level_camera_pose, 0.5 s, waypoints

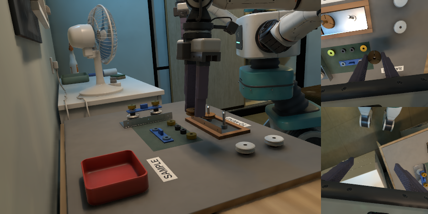R 111 20 1179, 0 100 0, -16 0 -99, 128. L 71 166 614, -9 100 -3, 36 1 -93, 41. Base. Camera 273, -2 24 97, 100 8 0
R528505545500600500484500401128 L518542403491600497536501407041 B500500500

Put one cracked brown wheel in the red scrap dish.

L484543368476597491535500407001
